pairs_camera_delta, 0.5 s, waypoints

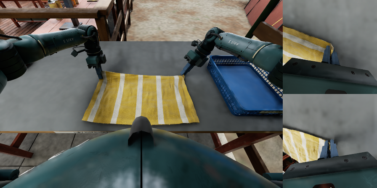R 235 -118 639, -40 62 67, 86 -1 52, 6. L -218 -97 621, 2 76 65, 0 -65 76, 3. Base. Head 0 52. Camera 1241, 0 -62 -79

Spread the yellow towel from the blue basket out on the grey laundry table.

R: position x=+0 y=+4 z=+1 rotation rx=-0.6 ry=+3.9 rz=+0.3 grip=+29 | L: position x=-1 y=+5 z=+1 rotation rx=-0.5 ry=-0.4 rz=+0.3 grip=-3 | base forward=+0 left=+0 turn_left=+0.0
